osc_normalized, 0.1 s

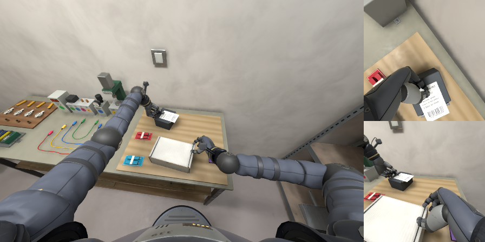R 439 -61 128, 19 59 -79, 96 -26 4, 16, tips 15 25 125, 15 69 125, 6 43 75, -10 40 66, -22 39 60. L 712 136 103, 3 -81 -59, -24 -58 78, 0, tips 15 -41 125, 16 -52 126, 6 -44 76, -10 -40 66, -21 -40 59. Base. Head 0 49. Camera 129 2 685, 66 0 -75, 0 -100 0

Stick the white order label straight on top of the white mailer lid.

[0.000, 0.000, 0.000, 0.000, 0.000, 0.000, 0.66, 0.000, 0.000, 0.000, 0.000, 0.000, 0.000, 0.000, 0.000, 0.000, 0.000, 0.000, 0.000, 0.000, 0.000, 0.000, -0.002, -0.011, 0.049, 0.000, 0.000, 0.000, 1.00, 0.000, 0.007, 0.005, -0.003, -0.008, 0.003, 0.000, 0.000, 0.000, 0.000, 0.000, 0.000, 0.000, 0.000, 0.000, 0.000, 0.000, 0.000, 0.000, 0.000]
